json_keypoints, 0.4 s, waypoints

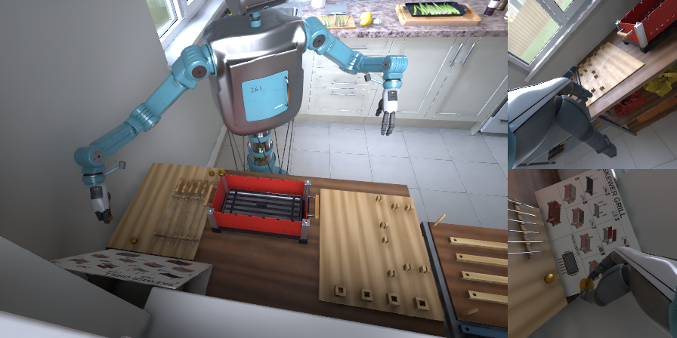R 350 -706 178, -1 -26 -96, 100 -5 0, 12, tips 15 28 124, 15 64 125, 7 45 63. L 382 401 218, 0 0 -100, -91 42 0, 96, tips 15 13 123, 21 -104 125, 4 -106 125. Base. Camera 968 -328 921, -62 18 -76, 36 93 -8
{"right": {"points": [351.7, -674.1, 293.6, 334.1, -704.9, 177.8, 365.7, -706.6, 177.8], "thumb": [15.5, 27.8, 123.9], "index": [15.5, 64.1, 125.2], "middle": [6.7, 44.8, 62.7]}, "left": {"points": [381.7, 401.0, 337.8, 329.2, 425.4, 217.8, 434.6, 376.8, 217.9], "thumb": [14.8, 12.7, 122.8], "index": [21.2, -104.5, 124.6], "middle": [3.6, -106.3, 125.3]}, "base": [0.0, 0.0, 0.000]}

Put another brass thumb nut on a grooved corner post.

{"right": {"points": [386.0, -532.9, 303.4, 382.2, -565.7, 187.6, 401.8, -562.0, 187.6], "thumb": [16.4, 38.4, 121.4], "index": [17.1, 54.0, 122.6], "middle": [6.7, 44.9, 62.5]}, "left": {"points": [382.0, 401.3, 338.0, 329.4, 425.6, 218.0, 434.8, 377.1, 218.0], "thumb": [14.8, 12.9, 123.1], "index": [21.8, -106.4, 123.7], "middle": [4.4, -106.4, 124.5]}, "base": [0.1, 0.1, 0.000]}
